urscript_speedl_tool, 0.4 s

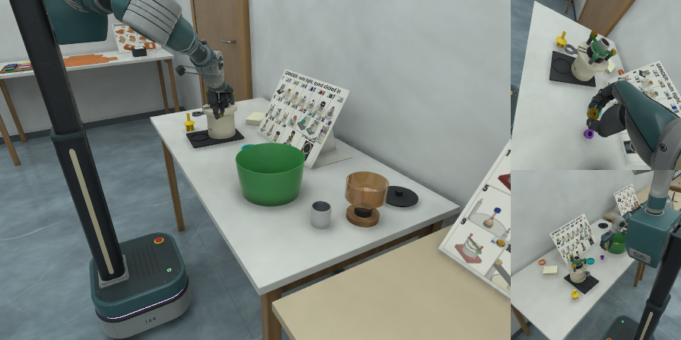R -148 398 1158, -1 100 -2, 15 2 99, 18, tips 15 28 124, 24 61 125, 6 61 126, -10 43 56, -22 42 51. Base. Camera 1333, -2 48 88, 100 4 0

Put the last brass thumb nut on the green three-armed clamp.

speedl(in_tool([-0.007, 0.190, -0.052, 0.01, 0.00, -1.17]), a=5)
rq_move(247)
set_thumb([0.000, 0.000, 0.000])
set_index([0.000, 0.000, 0.000])
set_middle([0.000, 0.000, 0.000])
set_ring([0.000, 0.000, 0.000])
set_little([0.000, 0.000, 0.000])
set_base([0.000, 0.000, 0.000])
